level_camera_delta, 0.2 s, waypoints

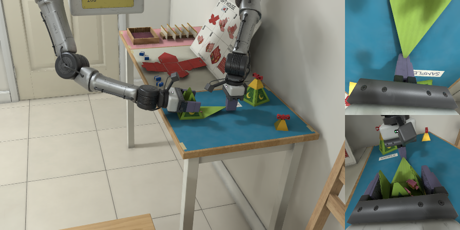R 109 688 1261, 98 13 16, 16 0 -99, 76. L 251 719 1283, 0 100 0, -17 0 99, 0. Camera 739, 2 51 86, 100 -4 0

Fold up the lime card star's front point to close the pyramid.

R500500500500500500499 L495487498
